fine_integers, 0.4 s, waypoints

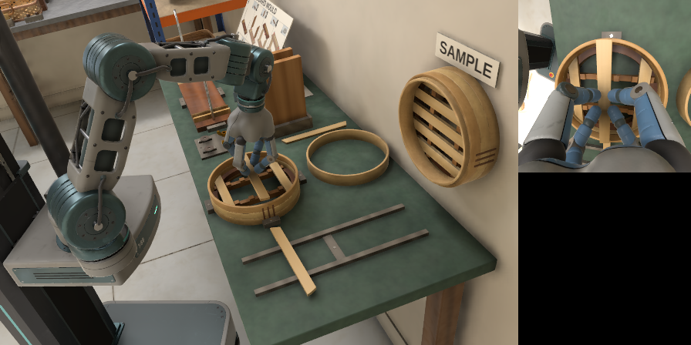R 413 168 87, -17 -1 -99, 93 -34 -16, 23, tips 0 -22 156, 20 0 155, 0 20 156, -21 0 156. Base. Camera 624 -701 720, -17 79 -59, 98 11 -15
41336,16841,8665,-24902,-17443,2188,2298,0,-2153,15576,2031,0,15539,0,2044,15558,-2133,0,15585,0,0,0

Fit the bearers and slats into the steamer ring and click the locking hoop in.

41485,16485,7415,-24918,-17306,2111,855,0,-1059,15062,431,0,14643,0,348,14655,-336,0,14676,0,0,2
